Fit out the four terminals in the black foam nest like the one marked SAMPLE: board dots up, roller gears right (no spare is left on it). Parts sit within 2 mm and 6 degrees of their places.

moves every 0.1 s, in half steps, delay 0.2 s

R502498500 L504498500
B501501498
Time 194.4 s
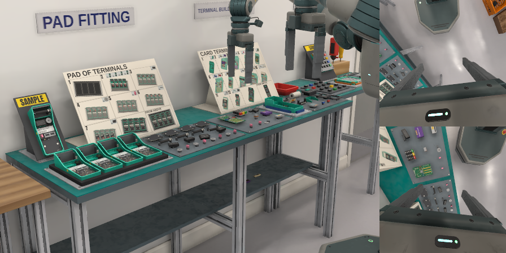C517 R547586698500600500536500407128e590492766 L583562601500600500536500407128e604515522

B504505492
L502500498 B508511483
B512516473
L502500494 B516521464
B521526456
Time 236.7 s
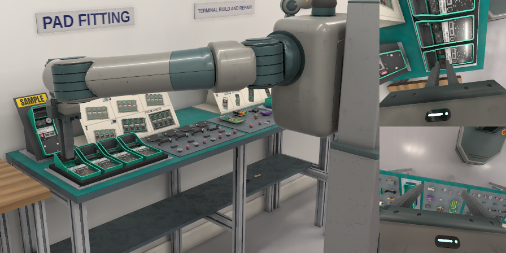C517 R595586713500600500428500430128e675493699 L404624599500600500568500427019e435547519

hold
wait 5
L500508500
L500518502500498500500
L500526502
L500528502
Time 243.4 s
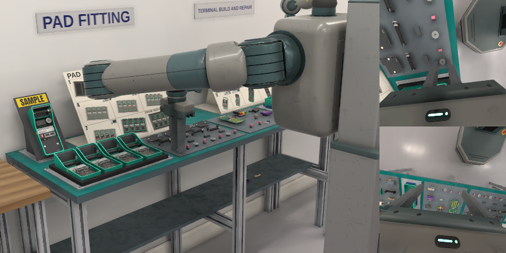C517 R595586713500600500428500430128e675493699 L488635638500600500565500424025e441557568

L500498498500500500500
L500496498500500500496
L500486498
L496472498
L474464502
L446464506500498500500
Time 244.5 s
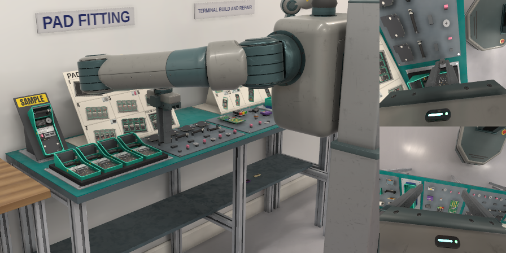C517 R595586713500600500428500430128e675493699 L475627641500600500566500425019e440553564

L401486516500496502500
L425492512
L446494506502498502500
L470496502
L486498499
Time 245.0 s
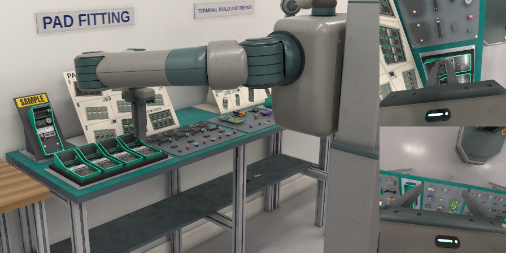C517 R595586713500600500428500430128e675493699 L455624644501600499568499427019e438550561

hold
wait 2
L500498498
Le500494504
hold
hold
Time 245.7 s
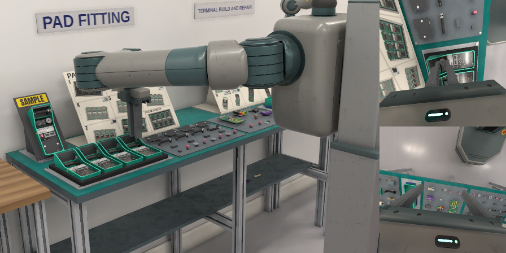C517 R595586713500600500428500430128e675493699 L452624644500600500568500427019e438550560

hold
L502508498
L502518500
L502526498
L500528498
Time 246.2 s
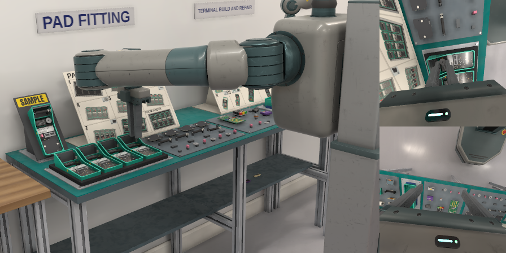C517 R595586713500600500428500430128e675493699 L452624644500600500568500427019e438549560

L500524498
L500518498
hold
hold
hold
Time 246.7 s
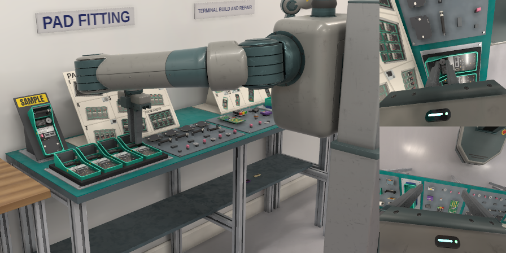C517 R595586713500600500428500430128e675493699 L452629645500600500568500427019e438552561

hold
L500500498500500500510
L500500498500500500507
hold
L502498498
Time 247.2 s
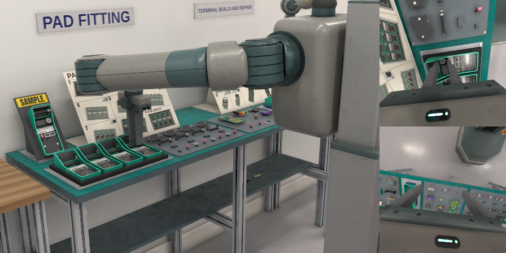C517 R595586713500600500428500430128e675493699 L452630645500600500568500427029e439552561

L502484498
L500460498
L516448501
L544456505
L581474510
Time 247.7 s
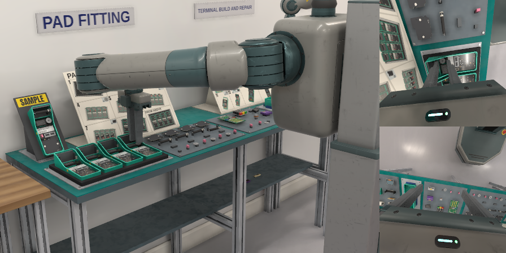C517 R595586713500600500428500430128e675493699 L452627645500600500568500427026e438552561

L607490514
L624500519
L632506518
L636512520
L636518518e532516574
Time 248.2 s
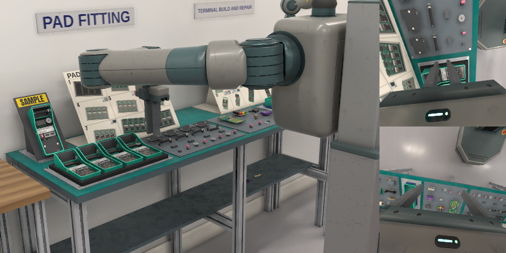C517 R595586713500600500428500430128e675493699 L470623647500600500568500427026e440550566

L628522516e536518575
L616524515e535518569
L593522511
L569516509
L542510505
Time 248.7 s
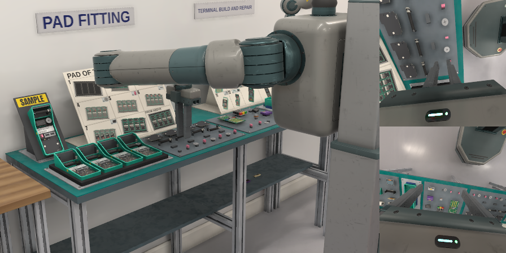C517 R595586713500600500428500430128e675493699 L496627651500600500568500427026e446553581

L522506500
hold
L504500498
hold
hold
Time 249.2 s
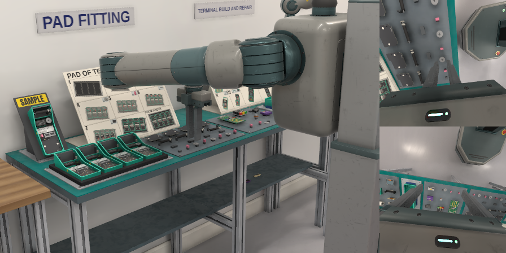C517 R595586713500600500428500430128e675493699 L503629652500600500568500427026e449555586

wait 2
L500512498500496500500
L500524500500494500500
L500532500
L500528500
hold
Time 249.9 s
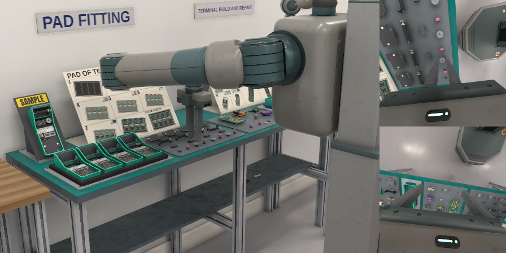C517 R595586713500600500428500430128e675493699 L503631653500600500569500428026e450556587

L500508498
hold
hold
hold
L500498498500500500490
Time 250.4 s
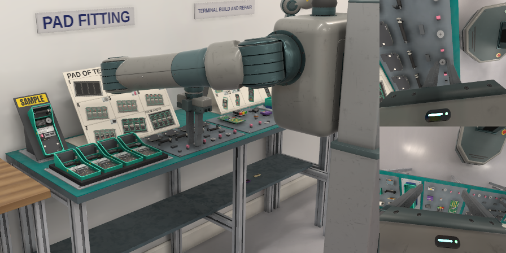C517 R595586713500600500428500430128e675493699 L503635653500600500570500428026e450558587

hold
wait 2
L502496498500500500497
L500484498500500500497
L496472496500500500497
L473464490500500500497
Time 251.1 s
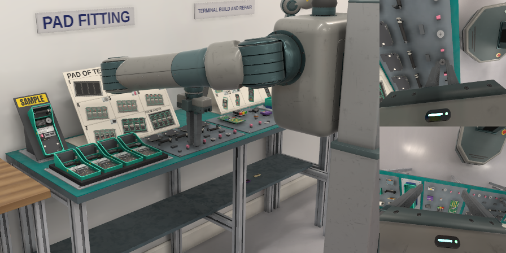C517 R595586713500600500428500430128e675493699 L503635653500600500570500428019e450558587

L446464480500500500497
L417466468
L397468462500500500497
L386472459
L380474457500502500500
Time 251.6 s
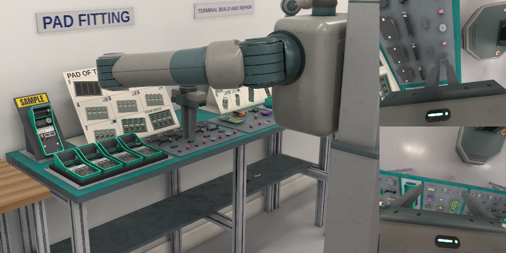C517 R595586713500600500428500430128e675493699 L496629651500600500570500428019e447554582

L380476457
L378480457
L378484457
L378488457e481486429
L378492457e483484431
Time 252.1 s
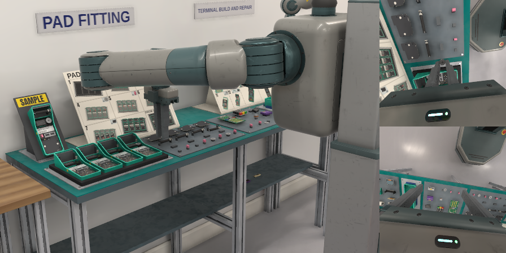C517 R595586713500600500428500430128e675493699 L473624643500600500569500428019e440550565

L380496457500502502500
L388500458
L403502463
L426506472
L448506480
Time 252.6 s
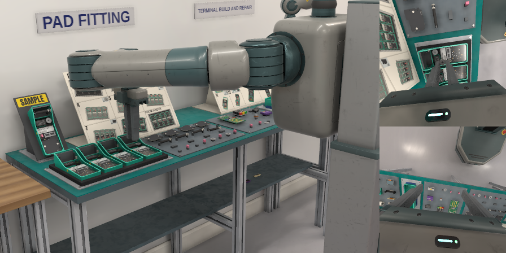C517 R595586713500600500428500430128e676493699 L448623635500600500568499427019e436548551

L471504488
L488502495500500500497
L496500498500500500497
L500498498500500500497
hold
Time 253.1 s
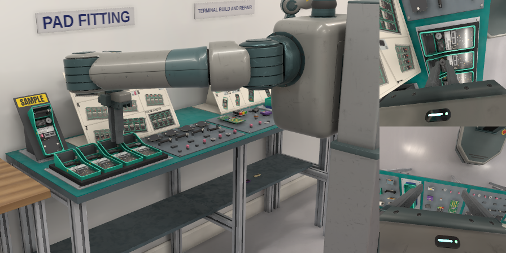C517 R595586713500600500428500430128e676493699 L438624631500600500568500427019e435548546

hold
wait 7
Re492488507 L502508500502500500500
L502518500
L502526500
L500530498
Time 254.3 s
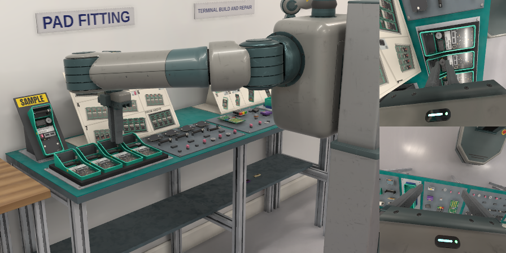C517 R595586713500600500428500430128e675493699 L438624631500600500568500427019e435548546

L500524498
L500516498
L500508498
L502504498500500500497
hold
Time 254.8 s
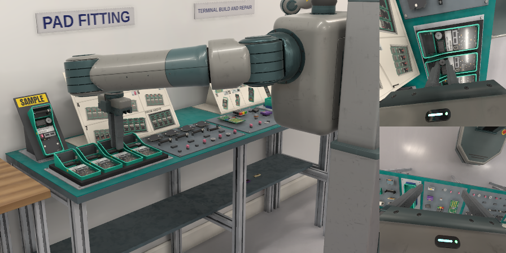C517 R595586713500600500428500430128e675492700 L438629631500600500568500427019e436550546

hold
L500500498500500500497
L500498498500500500497
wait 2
L500498498500500500510
L500498498500500500507
hold
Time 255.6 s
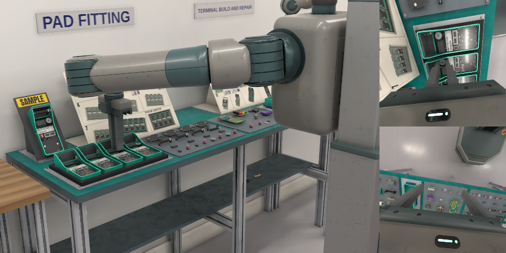C517 R595586713500600500428500430128e675492700 L438630631500600500568500427019e436551547

hold
L502486498
L502462498
L516448505
L543450517
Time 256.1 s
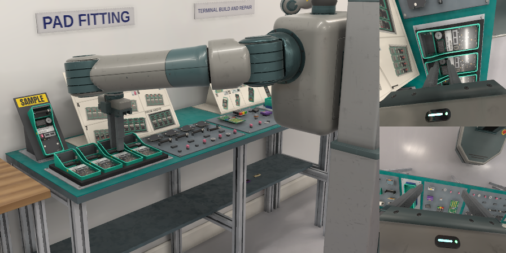C517 R595586713500600500428500430128e675492700 L438629631500600500568500427026e436550547

L577466532
L606480542500498500500
L622488551
L628492552
L631496554500498500500e523502591
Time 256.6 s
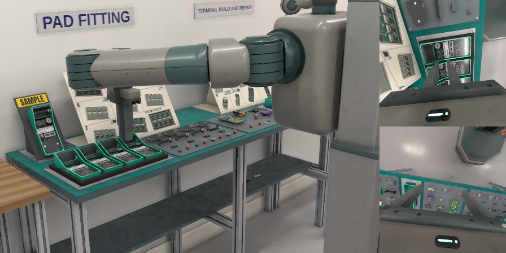C517 R595586713500600500428500430128e675492700 L447622635500600500568500427026e436547551

L633500554e527502594
L633504554
L632506552
L630510552502498498500
L630514552
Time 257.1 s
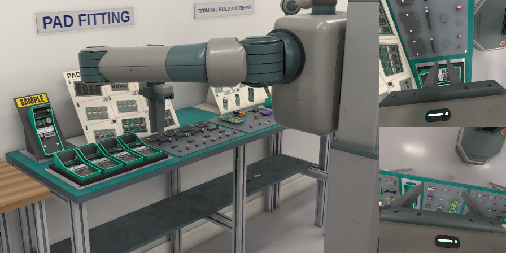C517 R595586713500600500428500430128e675492700 L474621647500600500569500428026e441548568

L632518552502498500500
L632522552500498500500
L624524551500498500500
L612522546
L591520537
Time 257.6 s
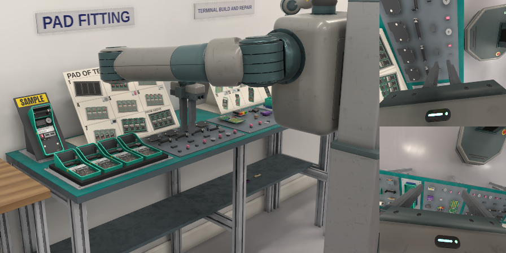C517 R595586713500600500428500430128e675492700 L500624658500600500570500429026e451551589

L568516525
L543512515502498500500
hold
L508500501
hold
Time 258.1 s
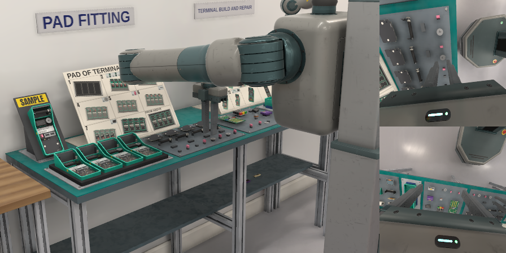C517 R595586713500600500428500430128e675492700 L518629665500600500571500430026e461555602

hold
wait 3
L500512500500510500500
L500524502500518500500
L500532500500518500500
L500528500
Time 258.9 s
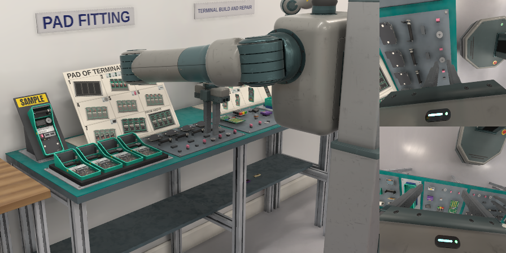C517 R595586713500600500428500430128e675492700 L519629666500600500571500429026e462555603

L500518498
hold
hold
hold
hold
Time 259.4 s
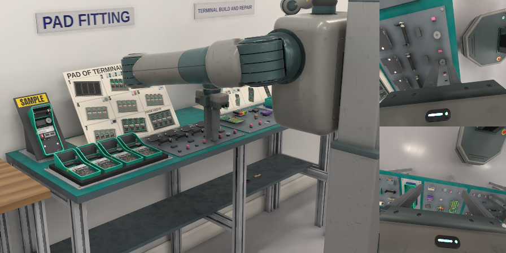C517 R595586713500600500428500430128e675492700 L519634666500600500565500424026e462558603

L500498498500500500490
hold
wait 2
L500492498500500500497
L500478498500500500497
L485466491
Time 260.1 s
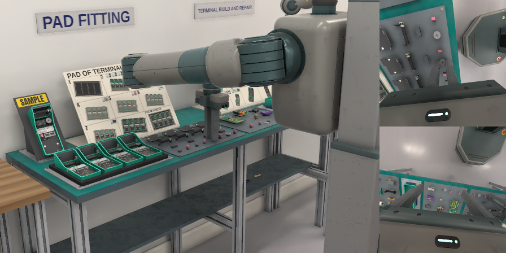C517 R595586713500600500428500430128e675492700 L519635666500600500565500424019e462558603

L460462479
L431466461
L406468447
L389472440500498500500e435472413
L381474437
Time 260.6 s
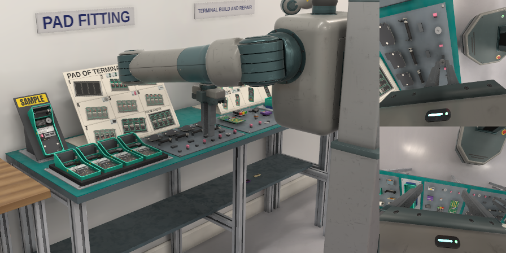C517 R595586713500600500428500430128e675492700 L514629664500600500565500424019e459555600

L379476435500498500497
L379478435500498500497
L379480435
L379484435498498500497
L379486435498498500497
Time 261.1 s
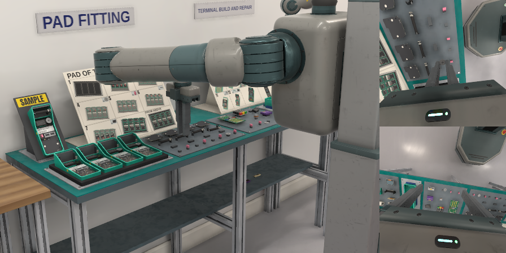C517 R595586713500600500428500430128e675492700 L491624652500600501566501425019e445550580

L377488435
L377490435
L377492433500498500500
L377494433500498500497e481486409
L377496433
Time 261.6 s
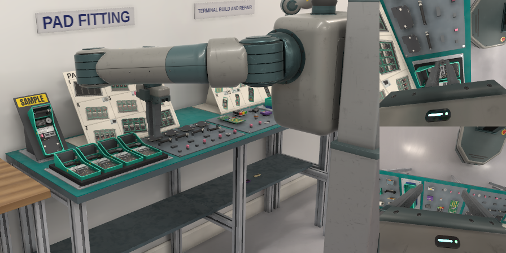C517 R595586713500600500428500430128e675492700 L466622640500600500567500425019e438548559

L377498435
L379500437
L383504439500498502500
L393508444500498502497
L414510452
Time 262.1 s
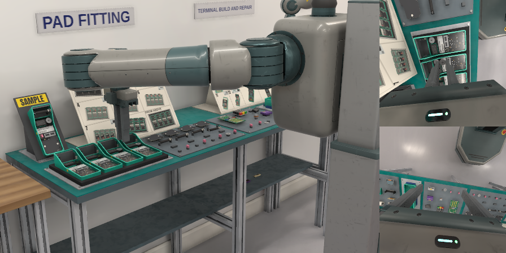C517 R595586713500600500428500430128e675493699 L441621627501600500567499426019e435546542

L437510465
L460508477
hold
hold
hold
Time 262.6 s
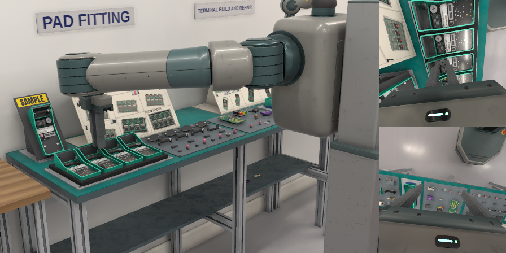C517 R595586713500600500428500430128e675493699 L424623618501600500568500427019e435547534

hold
hold
hold
hold
L502498500
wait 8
L502508500
L502518500
L502526500
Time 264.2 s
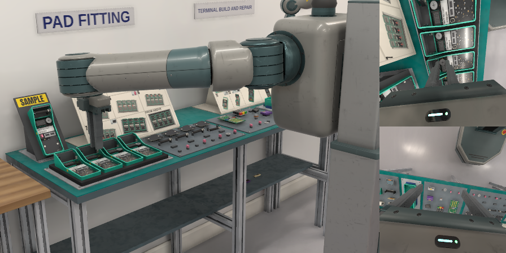C517 R595586713500600500428500430128e675493699 L423624618500600500568500427019e435547534

L500528498500500500497
L500522498
L502518498
hold
hold
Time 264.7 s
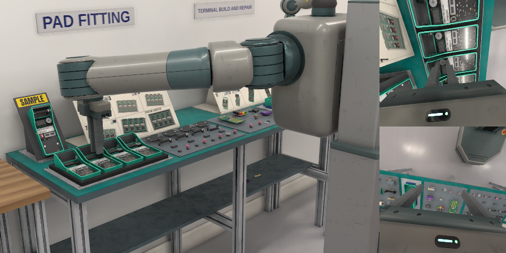C517 R595586713500600500428500430128e675493699 L423628618500600500568500427019e435549534

hold
hold
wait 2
L500498498500500500510
L500498498500500500507
hold
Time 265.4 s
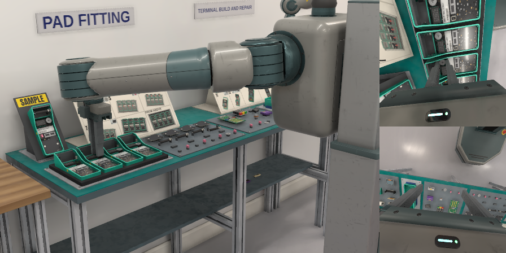C517 R595586713500600500428500430128e675493699 L423630618500600500568500427024e435550534

hold
L502484500
L502460500
L517446509
L544450523
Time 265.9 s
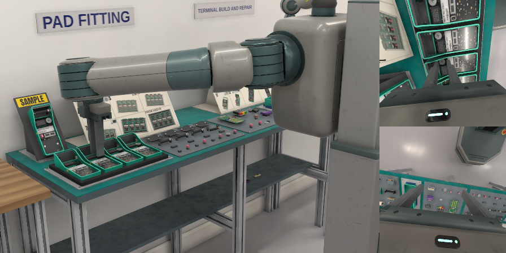C517 R595586713500600500428500430128e675493699 L423629618500600500568499426026e435550534

L577466542
L603482556
L619490565
L626492569e508500582
L630494568e511496585
